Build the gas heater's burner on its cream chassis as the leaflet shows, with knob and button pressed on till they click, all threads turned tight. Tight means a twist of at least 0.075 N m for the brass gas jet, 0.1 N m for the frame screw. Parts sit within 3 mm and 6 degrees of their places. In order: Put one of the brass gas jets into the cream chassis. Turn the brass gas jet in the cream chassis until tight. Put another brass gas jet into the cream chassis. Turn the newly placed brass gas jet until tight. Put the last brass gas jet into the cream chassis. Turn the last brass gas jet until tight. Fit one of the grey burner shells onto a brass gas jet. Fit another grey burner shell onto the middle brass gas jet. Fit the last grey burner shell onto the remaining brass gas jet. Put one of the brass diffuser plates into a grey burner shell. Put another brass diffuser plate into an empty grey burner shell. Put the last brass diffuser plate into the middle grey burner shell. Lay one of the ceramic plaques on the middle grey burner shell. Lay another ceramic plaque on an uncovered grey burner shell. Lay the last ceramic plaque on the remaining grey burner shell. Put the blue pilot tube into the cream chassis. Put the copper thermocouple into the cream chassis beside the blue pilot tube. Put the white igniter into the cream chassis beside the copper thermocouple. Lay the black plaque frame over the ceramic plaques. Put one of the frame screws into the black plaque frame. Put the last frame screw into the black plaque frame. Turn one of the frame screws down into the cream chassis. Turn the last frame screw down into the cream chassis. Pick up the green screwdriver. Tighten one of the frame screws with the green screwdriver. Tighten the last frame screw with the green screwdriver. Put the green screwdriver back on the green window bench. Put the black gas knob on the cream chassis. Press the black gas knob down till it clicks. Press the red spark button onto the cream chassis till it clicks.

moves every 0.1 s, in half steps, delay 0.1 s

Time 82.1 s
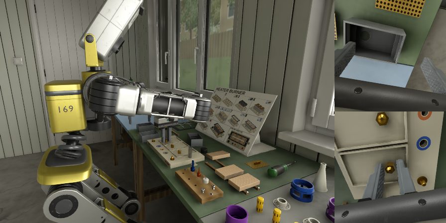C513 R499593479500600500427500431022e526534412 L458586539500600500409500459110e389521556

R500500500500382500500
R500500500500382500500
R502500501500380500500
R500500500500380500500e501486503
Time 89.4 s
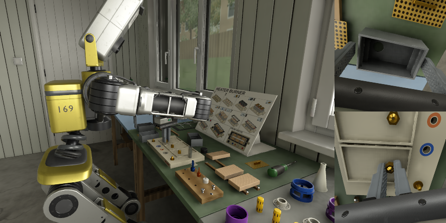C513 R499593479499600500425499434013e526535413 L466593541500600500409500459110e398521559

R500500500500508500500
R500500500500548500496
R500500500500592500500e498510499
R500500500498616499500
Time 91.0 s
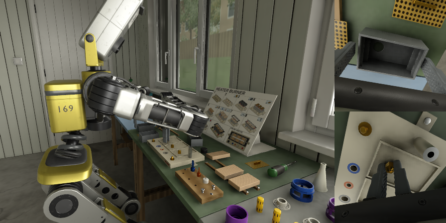C513 R499593479499600500555501583013e523547412 L466593541500600500409500459110e398521559

R500500500500528500500
hold
hold
R499500502500502500512 L500500500500500500482
hold
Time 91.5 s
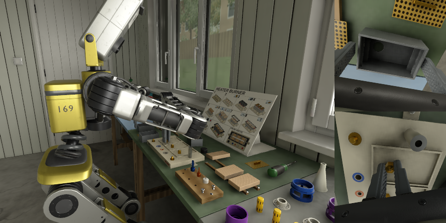C513 R499593479499600500572501570014e522549411 L466593541500600500409500459110e398521559

hold
hold
R500496500 L500496500500498500500
R501470498 L501478498500486500493
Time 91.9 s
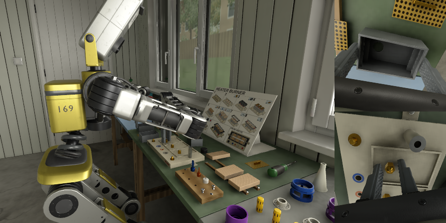C513 R499593479499600500572501569026e522549412 L466593541500600500409500459096e398521559

R508446495500496500500 L505456491500470500504
R543448476500482500500e525464475 L518444475501442498500
R584468455500468500500e540446440 L530442456500418500500e540482507
R608482443500462500500e540448423 L537448443500406500500e558476509
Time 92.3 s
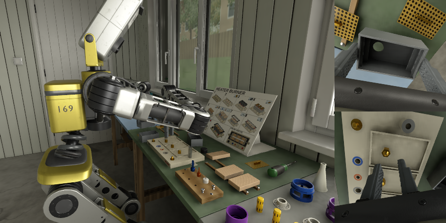C513 R505584476500600500566500575026e524545410 L468584537501600500426501433096e399520559

R610490441500462500500e527466423 L539456438500404500500
R608498441500462500500e516482429 L540464434500404500500
R610500441500460500500e511484438 L543468433500402500500
R610504441500460500500e507486447 L545472432498402499500
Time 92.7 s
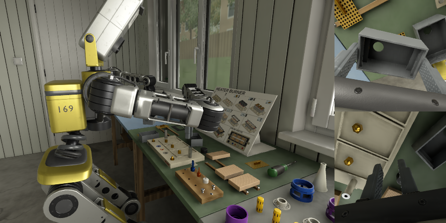C513 R528582464499600500542500591026e531537394 L477575524500600501487501401096e413515561

R608504443500460500500e505484453 L545476432499402497500
R608506443500460500500 L544480429498402499500
R608506441500460500500 L545482427500402500500
R608510443501460498500 L547486428500402500500
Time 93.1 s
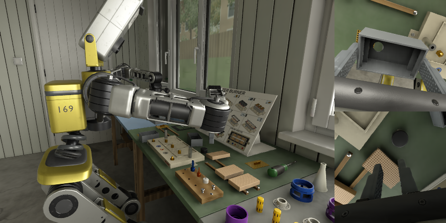C513 R555583450499600500511500599026e532533382 L488569507500600501563500422096e436508557

R609510443501460498500 L544490429499402497500
R609512443499460497500 L544494429499400497500e578480457
R607516444501462498500 L546500430498400499500e577476450
R597522449500464500500 L546512430498402499500e573486449
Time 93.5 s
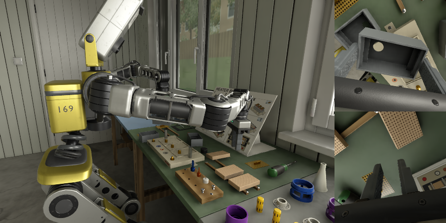C513 R575585439499600500486500599026e532532381 L496568494500600501597500475096e450505551

R583522457498468499500 L539524436500408500500
R550518474499478497500 L524526460500438500500
R521512491 L510522485498468499500
R507508498501496498500 L501520496498484499500
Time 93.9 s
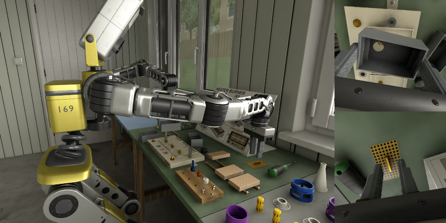C513 R590590431499600500468500595026e532531388 L503573483500600501596500529096e463504541

R506508500500496500500 L501520498500488500500
R505510498 L500520489500492500500e509484486
R504508500498498499500 L493524478497496503500e514414452
R505508498498496499500 L498520493499490502500e509356416
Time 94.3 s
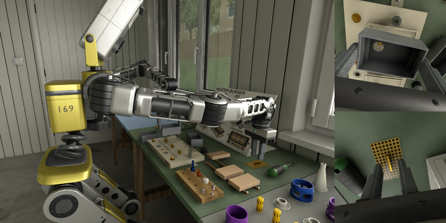C513 R591591431499600500466500594026e532532390 L503577481499600500593501536096e465504540

R503506497 L508520514503486497500e504394427
L509528516e505464465
L502526505
L500510500
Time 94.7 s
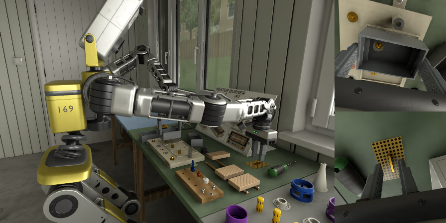C513 R592592431499600499464501593026e532532391 L504583482500600501591500542096e467485527

hold
hold
hold
L500500500497498497500
L500502500494498493500
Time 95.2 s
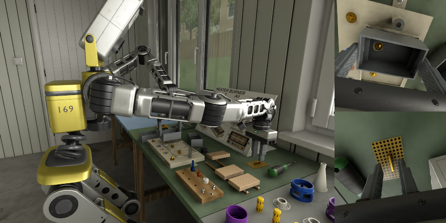C513 R592592431500600499464501593026e532532391 L504583482500600501591500542096e468485527

L498506499492498493500e492492503
L498508499494500493500e497484490
L501508498e501486485
L503508499e504494489
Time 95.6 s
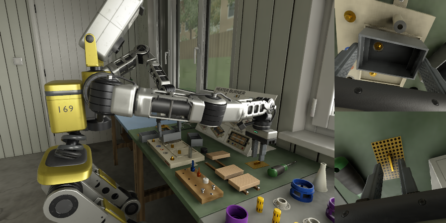C513 R592592431500600499464501593026e532532391 L504585482505600496590497543096e466484527

L502506501
L500504500
L497504501
L496502500e500494494
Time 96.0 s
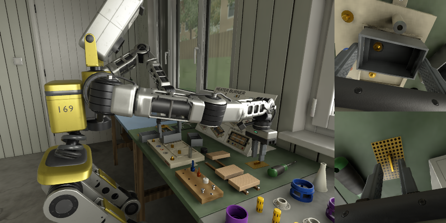C513 R592592431500600499464501593026e532532391 L504586482506600496590497543096e467483526

L497502501e501494492
L500504500503500503500
L502506501504500506500
L503508499505500508500
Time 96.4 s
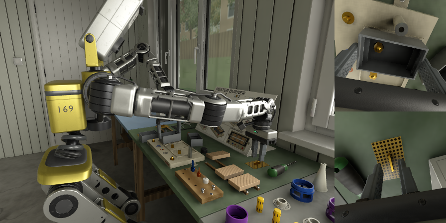C513 R592592431500600499464501593026e532532391 L503587482505600497591497542096e468483524

L503508499504500506500
hold
hold
L500502500500500500514
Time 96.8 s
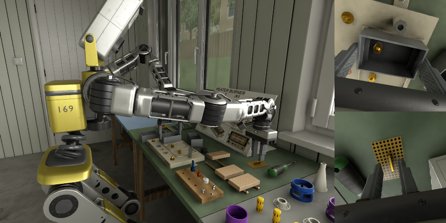C513 R592592431500600499464501593026e532532391 L504588482500600500591500542096e470484523

hold
hold
hold
hold
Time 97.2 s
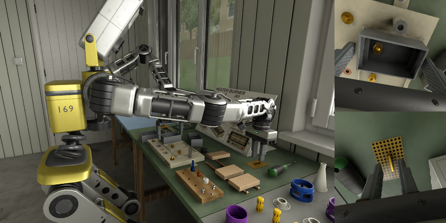C513 R592592431500600499464501593026e532532391 L504588482500600500591500542110e470484522

L500478500498504499500
L499454502498512499500
L491452507500542500500
L477468515502578501500
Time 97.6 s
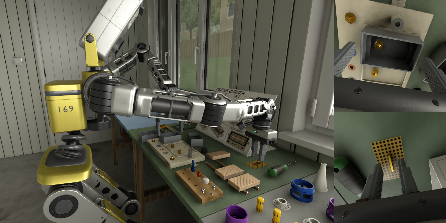C513 R592592431500600499464501593026e532532391 L504582482501600499593500535110e467482524

L469482520500598500500
L465490523500602500500
L465496525500602500500
L465498525500604500500
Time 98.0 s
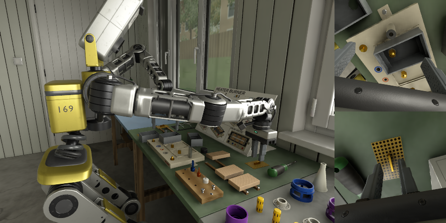C513 R592592431500600499464501593026e532532391 L497578486500600499594500466110e461483533

L465500525500604500500e467512535
L465502525501602498500e467526541
L465504525501602498500e462534548
L465506525500604500500
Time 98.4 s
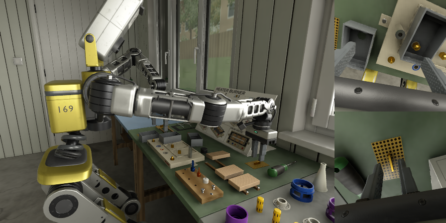C513 R592592431500600499464501593026e532532391 L488579492500600499536499407110e451489544

L465506525502604501500
L465506525502602501500
L465510523500602500500e459536536
L465512523500602500500e457536533
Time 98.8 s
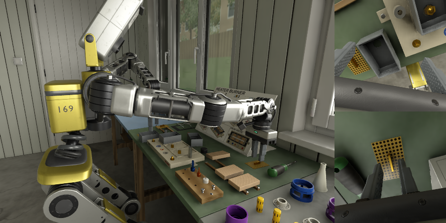C513 R592592431499600499464501593026e532532391 L482580497500600500471500404110e445493549

L469516520500598500500e465530525
L474518518500588500500e468536522
L482520513500566500500e478532517
L492520505500542500500
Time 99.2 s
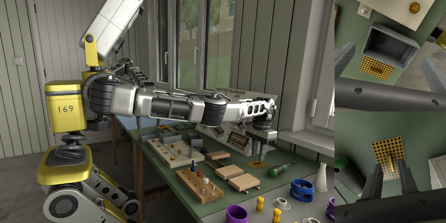C513 R592592431500600499464501593026e532532391 L475583501500600499418500443110e437501555

L497512501500522500500
L500506500
hold
hold
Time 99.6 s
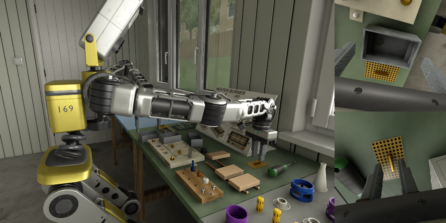C513 R592592431500600499464501593026e532532391 L475586501500600499410500456110e436503556

L500514500
L500528500e507522503
L500534500502500501500e512534502
L501530503e507530503
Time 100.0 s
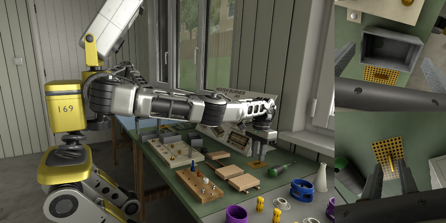C513 R592592431500600499464501593026e532532391 L475590501500600499410500456110e437505556

L502518501
L500506500
hold
hold
L500500500501500498482
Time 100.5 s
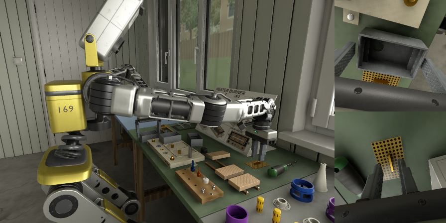C513 R592592431500600499464501593026e532532391 L475593501500600500410500456110e439509557

hold
L500500500500500500500
hold
L500490500500494500500
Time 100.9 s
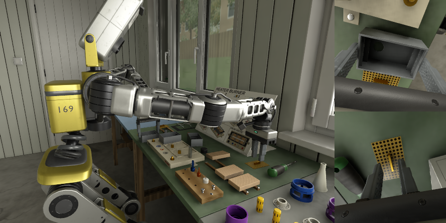C513 R592592431500600499464501593026e532532391 L475593501500600501410501456096e438509557

L501470498500482500493
L507452494500458500504
L514444486500430500500
L524446477500414500500e523468485
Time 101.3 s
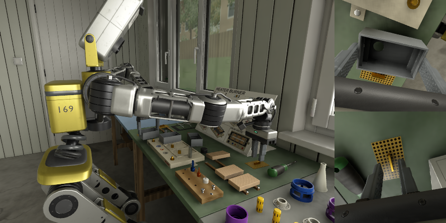C513 R592592431500600499464501593026e532532391 L475587501500600500418501442096e437507557

L531454469498408499500e536466478
L537462465498404499500e545472472
L538466461500404500500e550474470
L542472458500406500500e552474464
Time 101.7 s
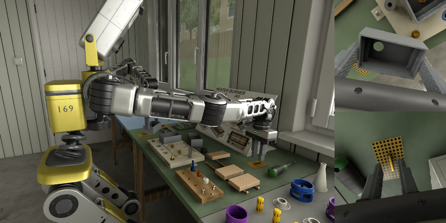C513 R592592431500600499464501593026e532532391 L482577495500600500471500404096e444501553

L545476455498406499500e552476460
L545480455498404499500e547476460
L545484455500404500500e549478457
L545488455500406500500e548480452
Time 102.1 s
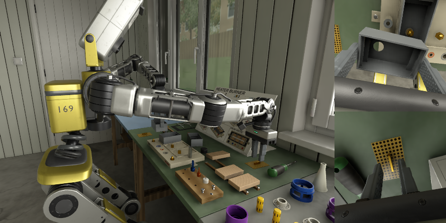C513 R592592431500600499464501593026e532532391 L491572486500600500540500408096e455495545

L546492453501406498500
L546496453499404497500
L548502454498404499500
L547510456500404500500
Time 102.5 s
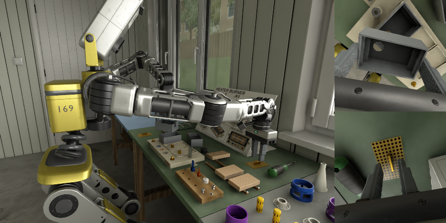C513 R592592431500600499464501593026e532532391 L501570476501600500590500456096e465492534

L542518456500406500500
L533526465498418499500
L520534480498440499500e521502467
L508538486500456500500e510458440
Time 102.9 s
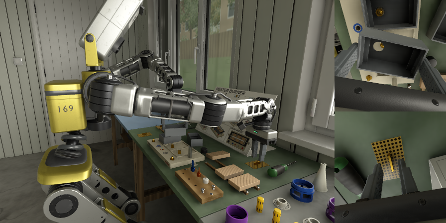C513 R592592431500600499464501593026e532532391 L510574467500600500598500521096e474492523

L505536493500472500500e503436424
L506534502501488498500e503464448
L503526503
L497512501500500500500
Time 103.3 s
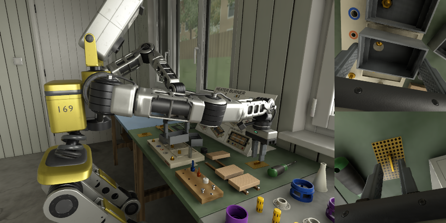C513 R592592431500600499464501593026e532532391 L512582465500600500591500542096e476484511

L498500499
hold
hold
L500500500499500497500
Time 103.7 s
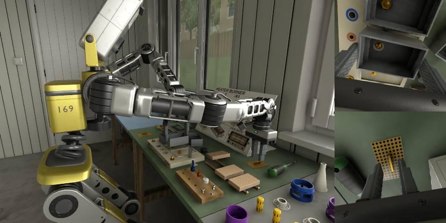C513 R592592431500600499464501593026e532532391 L511583466500600500591499542096e476484511

L498502499495498496500e494488500
L497506501494498493500e493484495
L497510501494500493500e495486490
L500510500e498490489
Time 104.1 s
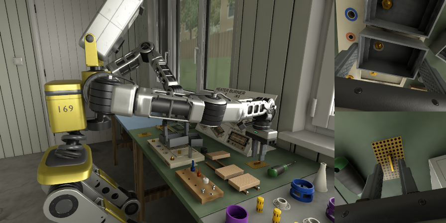C513 R592592431500600499464501593026e532532391 L511584466504600497590498543096e475482511

L502508501e501498492
L502506501e501502496
L500504500
L498502499
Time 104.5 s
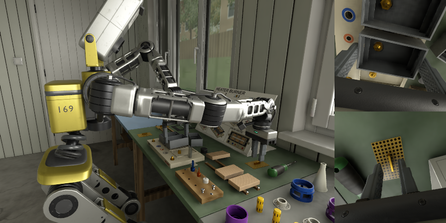C513 R592592431500600499464501593026e532532391 L511586466505600496590497543096e475482509

L497502501
L497502501
L498504499503500503500
L500506500504500506500
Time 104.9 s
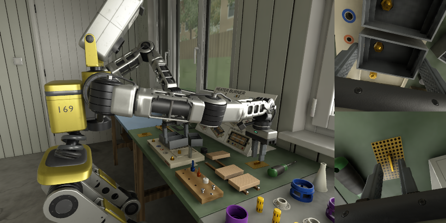C513 R592592431500600499464501593026e532532391 L511586466505600496590497543096e475482509

L503508499506500507500
L503508499504500506500
hold
hold
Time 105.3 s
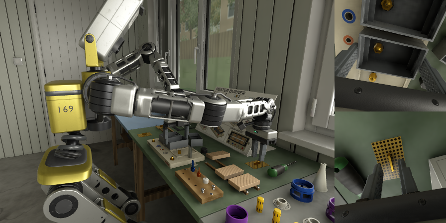C513 R592592431500600499464501593026e532532391 L511588466500600500591500542096e477484507

L500502500501500498514
hold
hold
hold
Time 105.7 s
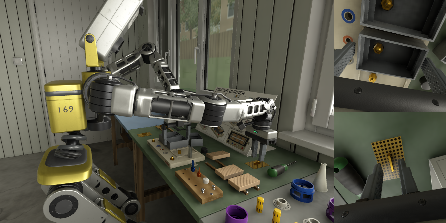C513 R592592431500600499464501593026e532532391 L511588466500600500591500542110e477484507

hold
L502480501500502500500
L502452501500506500500
L515446512500534500500
L530462529500570500500
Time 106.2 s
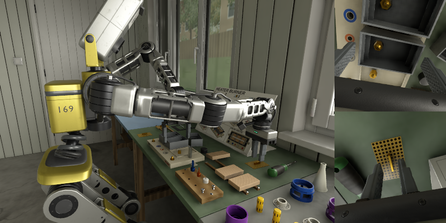C513 R592592431499600499464501593026e532532391 L511583466500600500591500541110e476482508

L544480541500594500500
L549492546500600500500
L551500547500600500500
L551506547500602500500
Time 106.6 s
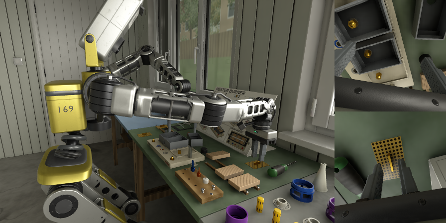C513 R592592431500600499464501593026e532532391 L519578473500600499598500481110e475487518

L551510547501602498500
L549514545501602498500
L544518541501596498500
L540524537501588498500
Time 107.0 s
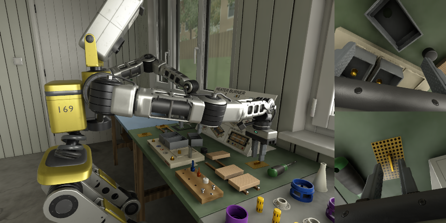C513 R592592431500600499464501593026e532532391 L531580484500600499552500415110e477500524

L527526525501566498500
L514526514502544501500e506516496
L505518504502524501500
hold
